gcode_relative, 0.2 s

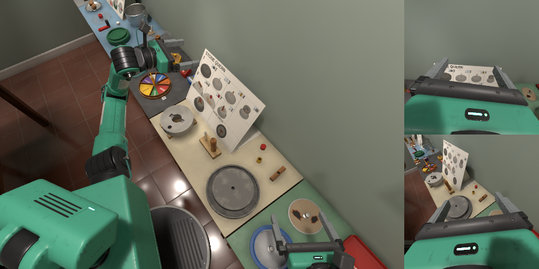R 542 -94 341, 29 84 -46, 95 -30 5, 110. L 439 488 450, 95 15 -28, 15 -99 -2, 110. Base. Camera 323 -94 924, 10 48 -87, 94 -33 -7

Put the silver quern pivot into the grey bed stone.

T1 G91 G1 X0.6 Y0.1 Z-0.5
T2 G91 G1 X0.6 Y0.6 Z-0.2
M100 (base) -32.5 39.3 0.0
